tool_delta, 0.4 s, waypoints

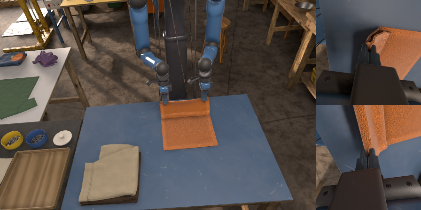R -39 996 1005, 1 98 -20, 4 -20 -98, 7. L 195 996 1014, 0 98 -20, 5 -20 -98, 5. Base. Camera 1911, -6 71 70, 100 8 0

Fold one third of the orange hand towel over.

R500523441492500500501 L499523440491500500499 B500500500
